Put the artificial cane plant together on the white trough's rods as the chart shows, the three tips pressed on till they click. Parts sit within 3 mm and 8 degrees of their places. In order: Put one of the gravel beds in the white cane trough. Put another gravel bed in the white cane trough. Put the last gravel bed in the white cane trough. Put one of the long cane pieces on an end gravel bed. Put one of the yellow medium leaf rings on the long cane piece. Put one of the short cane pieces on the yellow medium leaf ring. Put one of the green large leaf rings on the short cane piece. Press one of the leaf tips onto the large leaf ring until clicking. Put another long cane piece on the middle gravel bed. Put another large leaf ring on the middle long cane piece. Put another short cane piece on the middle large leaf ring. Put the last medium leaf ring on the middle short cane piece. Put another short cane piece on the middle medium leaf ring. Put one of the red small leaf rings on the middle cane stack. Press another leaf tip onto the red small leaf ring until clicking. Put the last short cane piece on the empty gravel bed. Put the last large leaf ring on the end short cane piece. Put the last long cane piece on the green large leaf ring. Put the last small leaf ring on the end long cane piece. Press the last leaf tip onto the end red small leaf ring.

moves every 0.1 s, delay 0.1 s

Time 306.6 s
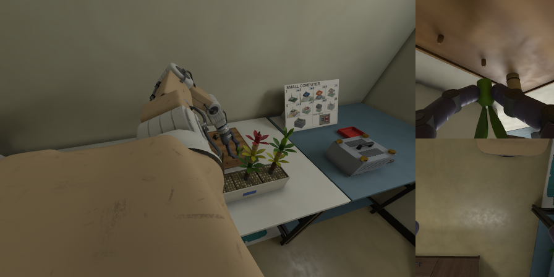C540 R594576204500600500478500598126t500426646i500574647e577501153 L538642383550581470551500586008t500514644i500489644e474545370 E577540

L498509500
L498509499
L499507498
L499504498t500485494i500521490
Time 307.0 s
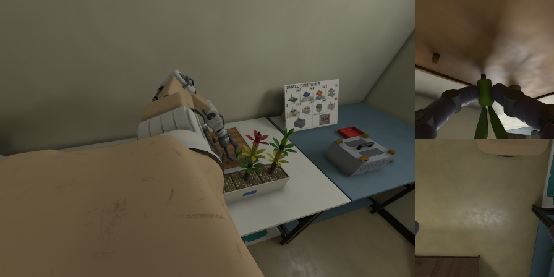C540 R594576204500600500478500598126t500426646i500574647e577501153 L538646383552579468551500586008t500514644i500489644e475549370 E577540

L499501499t500495498i500508497
Lt500501500i500499500
Lt500503500i500497500
hold
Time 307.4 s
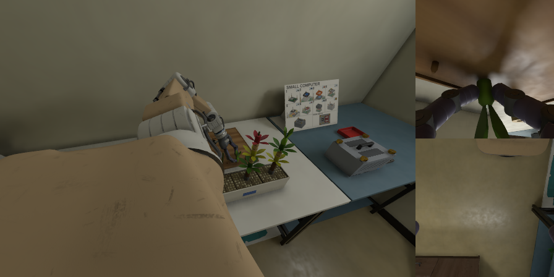C540 R594576204500600500478500598126t500426646i500574647e577501153 L538647383552579469551500586012t500515645i500486645e475549370 E577540

hold
Li500499500
L500498498501500502500t500501501i500497501
L501497498503500504500t500503501i500496501
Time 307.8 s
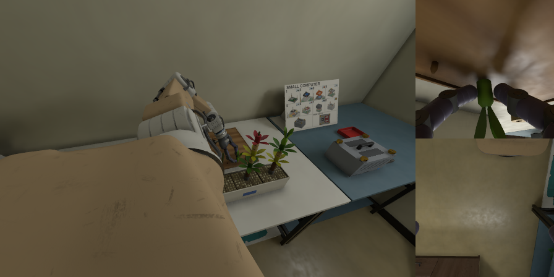C540 R594576204500600500478500598126t500426646i500574647e577501153 L538647383551580469551500586016t500517645i500484645e475549370 E577540

L501497497504500505500i500496501
L501497497504500505500i500497501
L501497497503500505500t500501501
L501497498503500505500t500501501
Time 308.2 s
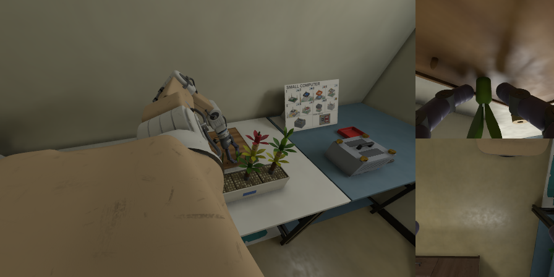C540 R594576204500600500478500598126t500426646i500574647e577501153 L538647383547584473551500586022t500520645i500481646e475548370 E577540

L500498498502500504500
hold
hold
L499498499
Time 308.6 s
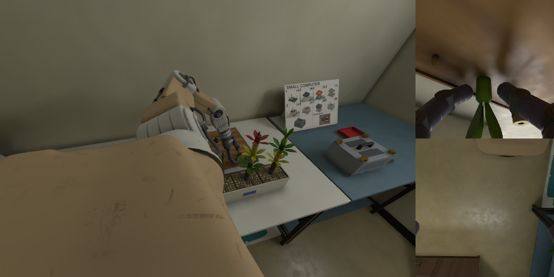C540 R594576204500600500478500598126t500426646i500574647e577501153 L539647383543587475551500586024t500521646i500480646e476548370 E577540

Lt500498499
L500498498t500499500i500500501
Lt500495500i500504501
L499498498i500505500
Lt500495500i500506500
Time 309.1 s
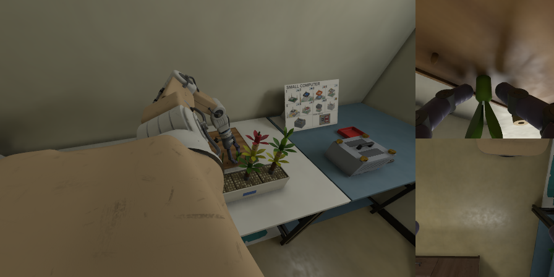C540 R594576204500600500478500598126t500426646i500574647e577501153 L539647382543587475551500586016t500516646i500484647e476548370 E577540

Lt500495500i500506500
Lt500495500i500506500
Lt500492496i500513494
Lt500484492i500525487
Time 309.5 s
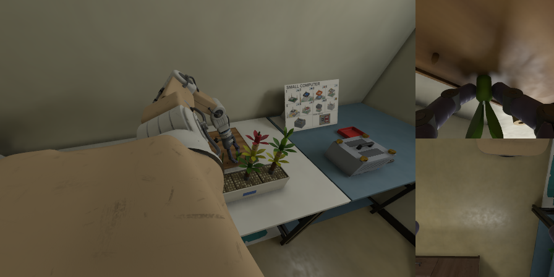C540 R594576204500600500478500598126t500426646i500574647e577501153 L539647382543587475551500586011t500514646i500486647e476548370 E577540

Lt500477487i500534479
Li500532481
L499496498t500477488i500532481
L498493498
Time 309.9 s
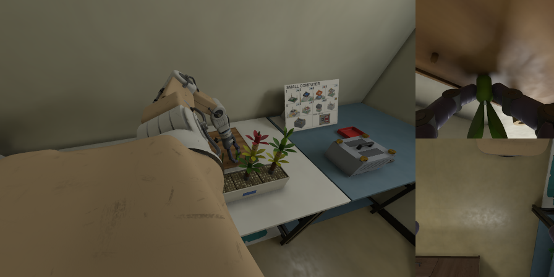C540 R594576204500600500478500598126t500426646i500574647e577501153 L539646382543587475551500586008t500513645i500488646e476548370 E577540

L498488499t500483492i500525487
L499484499t500489496i500516493
L500480499t500490496i500515494
L499479499
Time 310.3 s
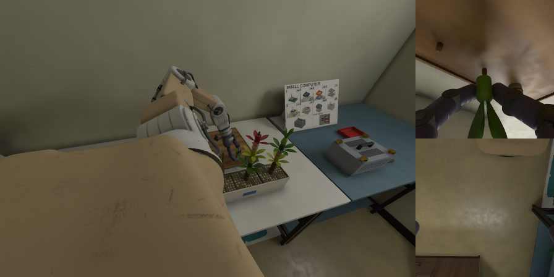C540 R594576204500600500478500598126t500426646i500574647e577501153 L539641382543587475551500586010t500514646i500487646e474543370 E577540

L499481498
L499485498
L499491499
hold
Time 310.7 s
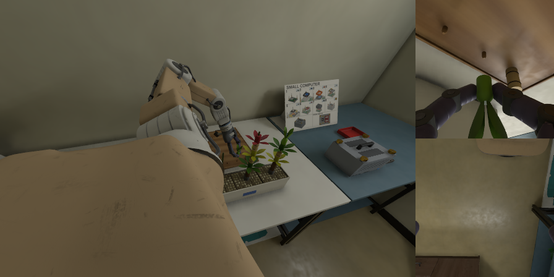C540 R594576204500600500478500598126t500426646i500574647e577501153 L539636382543587475551500586010t500514646i500487646e473540370 E577540

hold
hold
L499487498
L499474499
L497460500
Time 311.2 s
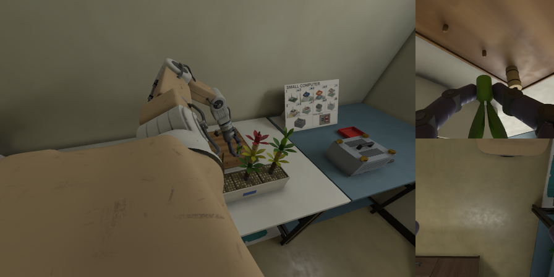C541 R594576204500600500478500598126t500426646i500574647e577501153 L539633382543587475551500586010t500514646i500487646e471536369 E577540

L496451500
L494444502500501500500t500487495i500517493
L492442503499502500500t500485493i500521490
L490440504499503500500t500483492i500524488e491476492
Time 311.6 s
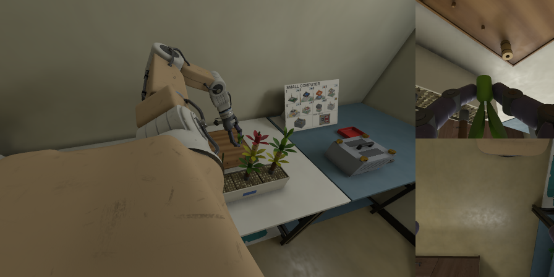C540 R594576204500600500478500598126t500426646i500574647e577501153 L537610384543587475552499586009t500513646i500487646e466524367 E577540

L490442501t500481491i500527486
L491443492500502500500t500479490i500530484
L492446481499503500500t500477488i500533481
L493452468499503500500
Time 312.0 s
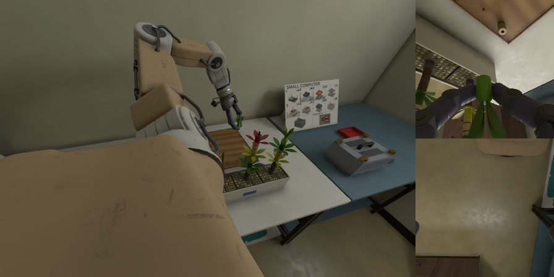C541 R594576204500600500478500598126t500426646i500574647e577501153 L534590382542587474554499584008t500512645i500487646e461513361 E577540

L495460458499503500500
L496465453
L497467450499502500500
L498468449499502500500
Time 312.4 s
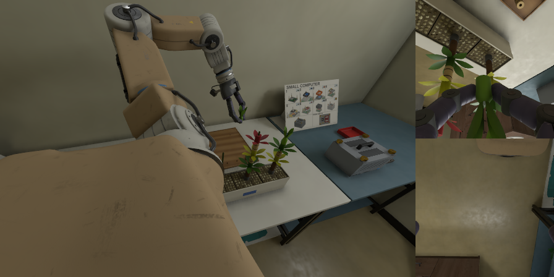C540 R594576204500600500478500598126t500426646i500574647e577501154 L532572364541587473556499583008t500512645i500487646e452508354 E577540

L501470450499503500500
L511476458
L521483468
L523493478
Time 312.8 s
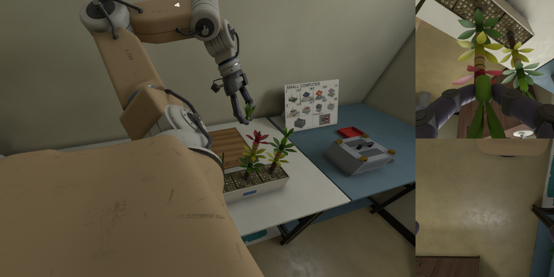C540 R594576204500600500478500598126t500426646i500574647e578501154 L534563348541587472558499582008t500512645i500487646e452506353 E577540

L517501485
L509502491t500481490i500530484
Lt500487494i500521490
Lt500491496i500516493
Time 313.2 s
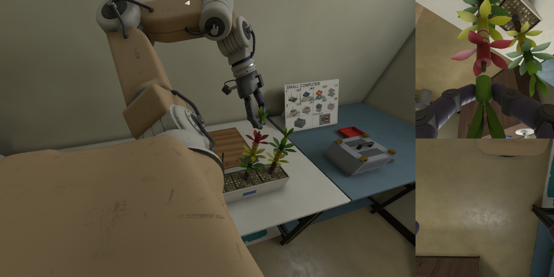C540 R594576204500600500478500598126t500426646i500574647e577501154 L540563343540587471558500581008t500512645i500487646e455507355 E577540

Lt500490496
L499499499
L500501499
L500502500
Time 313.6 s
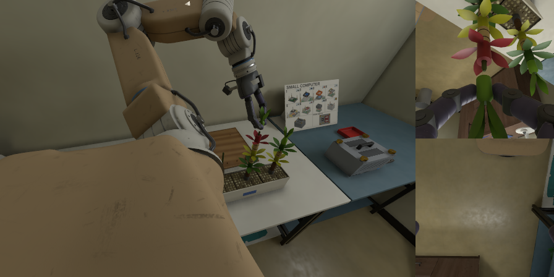C540 R594576204500600500478500598126t500426646i500574647e577501154 L541563343541587471558500581009t500513646i500487646e455507356 E577540

L499503499
L499504499
L499506498
L499507499
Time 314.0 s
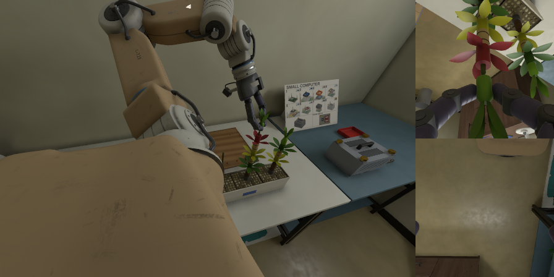C540 R594576204500600500478500598126t500426646i500574647e577501154 L541565343540587471558500581009t500513646i500487646e455508356 E577540

L499508499
L499508499
L499508499t500488495i500517493
L499508499t500485494i500520491
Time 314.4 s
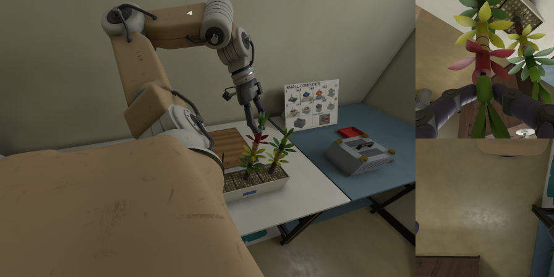C540 R594576204500600500478500598126t500426646i500574647e577501154 L541569343541586471558500581009t500513646i500487646e455510358 E577540

L498508499t500484493i500524489
L498507500t500482492i500527487
Lt500481490i500529484
Lt500479489i500532482
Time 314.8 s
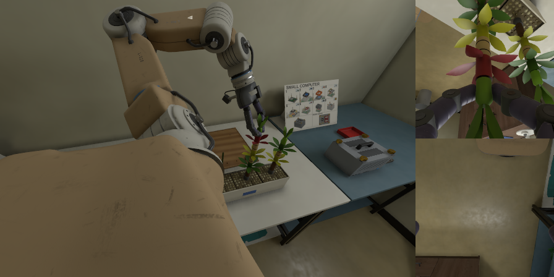C540 R594576204500600500478500598126t500426646i500574647e577501154 L541571343541586471559500581007t500511645i500488646e455511358 E577540

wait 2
L497500500
L497499500
L497498500
hold
L498498499
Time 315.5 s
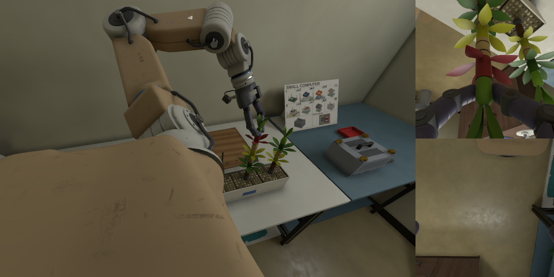C540 R594576204500600500478500598126t500426646i500574647e577501154 L541570343541587471558500581006t500511645i500488646e455510358 E577540

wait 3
Lt500489495i500517493
Lt500501500i500501500
Lt500502500i500498500
Lt500504500i500497500
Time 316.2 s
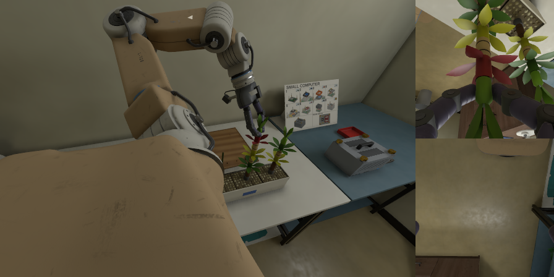C540 R594576204500600500478500598126t500426646i500574647e577501154 L541570343541587471558500581012t500514646i500485646e455510358 E577540

L498498500i500497499
Lt500503500
Lt500501500
hold
hold
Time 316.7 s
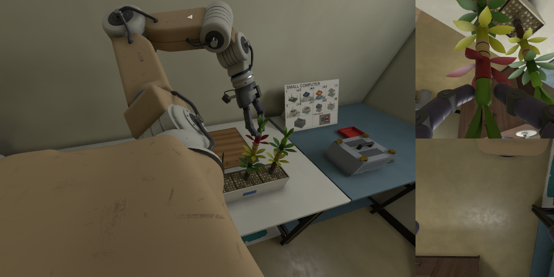C540 R594576204500600500478500598126t500426646i500574647e577501154 L541570343541587471558500581017t500517646i500483646e455510357 E577540

hold
L493492502t500505500i500496500
L486486507i500495501
L477482514500499500500t500505501
L471484519500497500500
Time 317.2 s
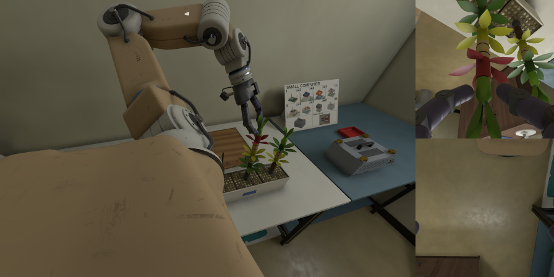C540 R594576204500600500478500598126t500426646i500574647e577501154 L537567346541587471558500581025t500521646i500479646e451508354 E577540

L474500525500493500500
L483520527500490500500i500499500
L496535527500489501500
L506541525501489501500
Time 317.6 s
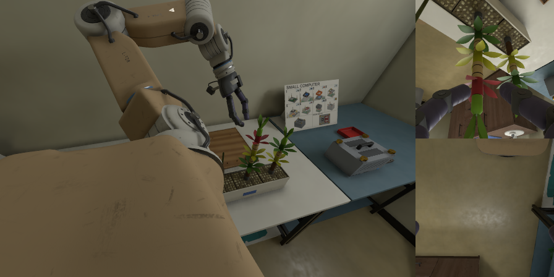C540 R594576204500600500478500598126t500426646i500574647e578501154 L529570357544586475549500587028t500523646i500478647e446511352 E577540

L511545524501488501500
L512544523501488500500
L512545523501488500500
L512545524502488500500
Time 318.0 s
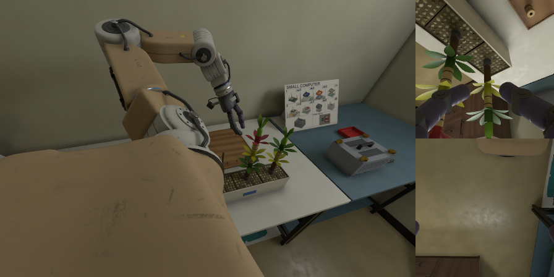C540 R594576204500600500478500598126t500426646i500574647e577501154 L533589367547586482535501594029t500523647i500478647e450518358 E577540

L512545524502488500500
L512545523501488500500
L512546523501488500500
L512545523501489499500
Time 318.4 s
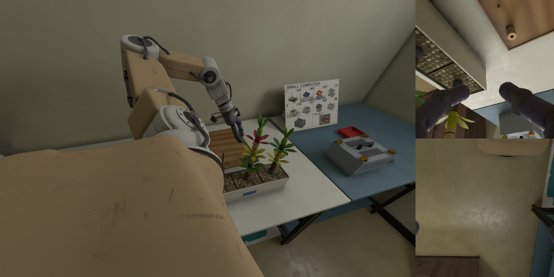C540 R594576204500600500478500598126t500426646i500574647e577501153 L538608378548587489520501598029t500523647i500477647e458526364 E577540

L513543519501489499500
L513540513501490500500
L511532507501491500500
L509523502501494500500
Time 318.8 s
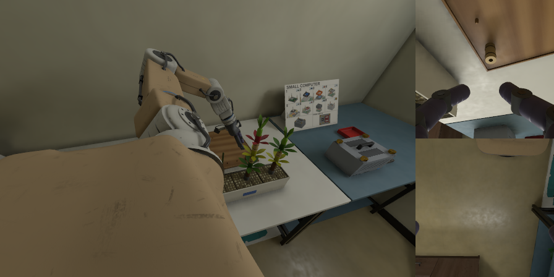C540 R594576204500600500478500598126t500426646i500574647e577501153 L544627385549587497505501600029t500523647i500477647e466535368 E577540

L505512499501496499500
hold
hold
L500498499
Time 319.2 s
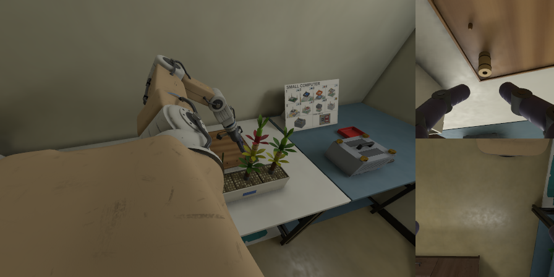C540 R594576204500600500478500598126t500426646i500574647e577501153 L545631386550587499501500600029t500523647i500477647e468537369 E577540

L501500499
L504506499
L507512499
L510519499
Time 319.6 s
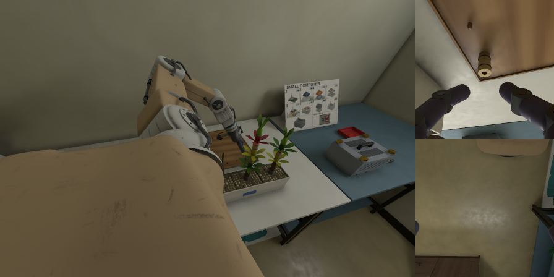C540 R594576204500600500478500598126t500426646i500574647e577501153 L547634386550587499501500600029t500523647i500477647e470539369 E577540

L512523499t500498500i500501500
L510523499t500495498i500506498
L506518499t500499500i500501500
L503511499i500501500
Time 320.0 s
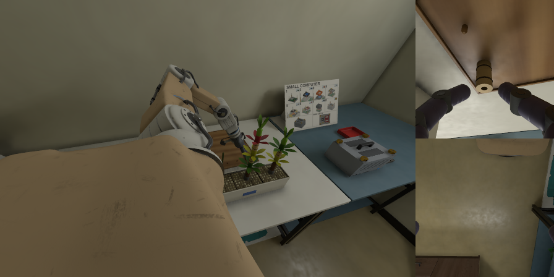C540 R594576204500600500478500598126t500426646i500574647e577501153 L551642386550587499501501600023t500520646i500480646e476546370 E577540

L501505498i500499501
hold
L499499499
hold
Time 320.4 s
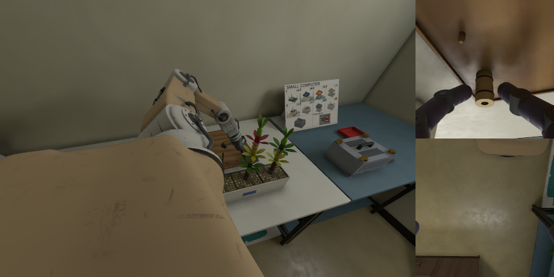C540 R594576204500600500478500598126t500426646i500574647e577501153 L552645386550587499501500600025t500521646i500479647e477547370 E577540

Lt500494500i500505500
hold
Lt500494500i500505500
Lt500494500i500505500
Lt500499500i500502500
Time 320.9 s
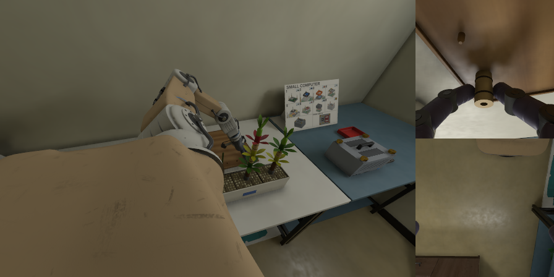C540 R594576204500600500478500598126t500426646i500574647e577501153 L552645386550587499501500600014t500515647i500484647e477547370 E577540

Lt500494497i500509497
Lt500489494i500517492
Lt500484492i500523489
L500497499t500485493
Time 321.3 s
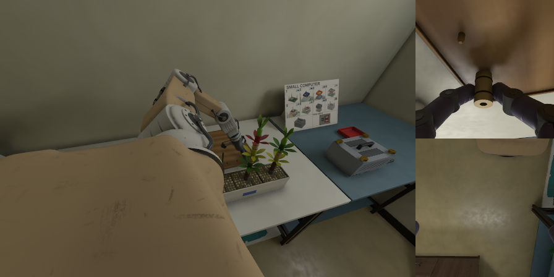C540 R594576204500600500478500598126t500426646i500574647e577501153 L552645386550587499501500600011t500513646i500485646e477547370 E577540

L500495499
L499491499
L499486499
L499482499
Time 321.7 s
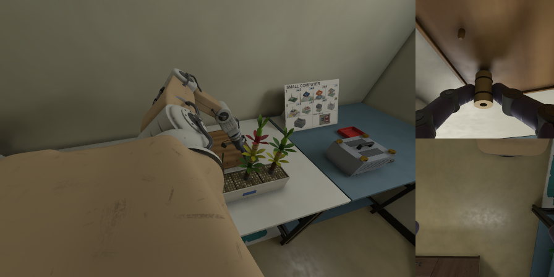C540 R594576204500600500478500598126t500426646i500574647e577501153 L552642386550587499501500600011t500513645i500486646e476545370 E577540

L500479499
L499480499
L499483498
L499488499
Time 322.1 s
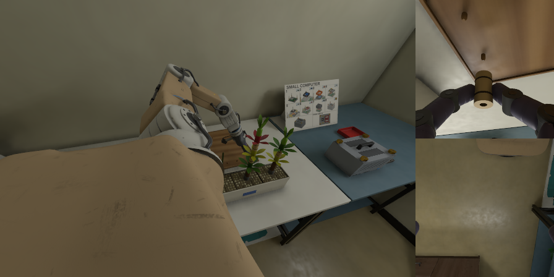C540 R594576204500600500478500598126t500426646i500574647e577501153 L552636386550586500501500600011t500513645i500486646e473542370 E577540

hold
L500497499
hold
hold
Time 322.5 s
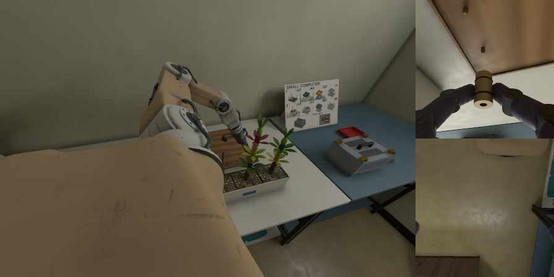C540 R594576204500600500478500598126t500426646i500574647e577501153 L552634386550587499501500600011t500513645i500486646e473541370 E577540

L499488499500504500500
L497477498500508500500
L493466495500513500500
L489460489500517500500
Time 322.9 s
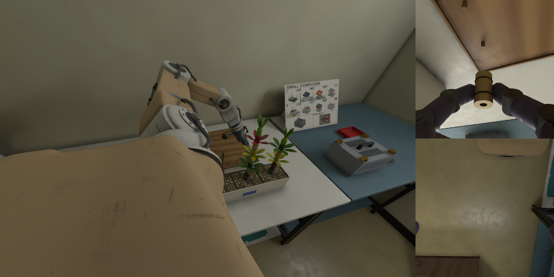C540 R594576204500600500478500598126t500426646i500574647e577501153 L551628385550587496509500600011t500513645i500486646e470538369 E577540

L480459481500519500500
L472460475500521500500e476483492
L468463471500521500500e475484490
L467466470499520500500e479483489
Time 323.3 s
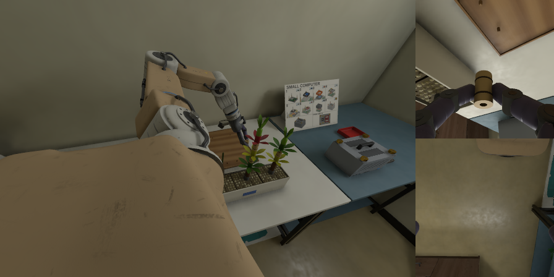C540 R594576204500600500478500598126t500426646i500574647e577501153 L541611376547587482538499592011t500513645i500486646e460531366 E577540

L467467469499520501500
L467466468499521501500
L466465468499522501500
L466466468499521500500
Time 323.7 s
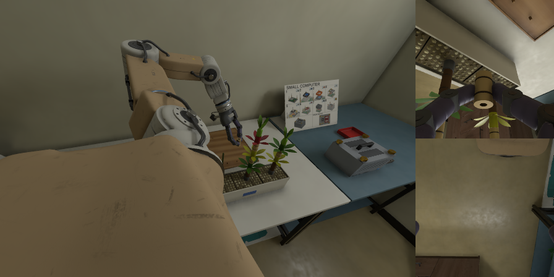C540 R594577204500600500478500598126t500426646i500574647e578501153 L527597364539587470563499578011t500513645i500486646e451522360 E577540

L467467469499520500500
L466466468499521500500
L467465467499522501500
L472467467499521501500
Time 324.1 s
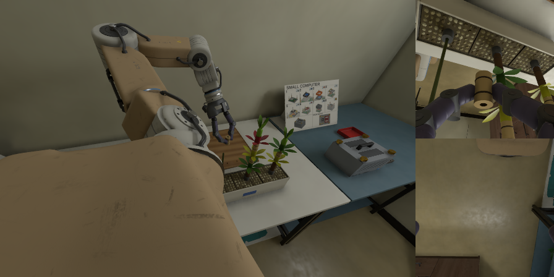C540 R594577204500600500478500598126t500426646i500574647e578501154 L515586353531587461580499560011t500513645i500486646e444514352 E577540

L487475466499517501500
L502484466499512500500
L510495472498507500500
L508501480
